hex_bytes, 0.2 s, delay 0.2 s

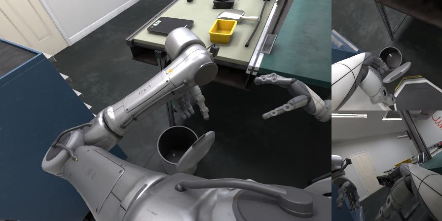R 270 409 344, -95 30 12, -1 -39 92, 104, tips 9 -10 133, 25 112 135, 7 113 135, -11 113 131. L 57 431 314, 40 79 -47, 51 -61 -61, 74, tips 11 -6 134, 25 -96 136, 6 -96 135, -11 -97 131. Camera 1193, -9 79 61, 99 12 0

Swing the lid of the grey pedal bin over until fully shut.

72B79F8468008008000008008008008008008008008008008008008007F67608C1800800800485800800800800800800800800800800800800
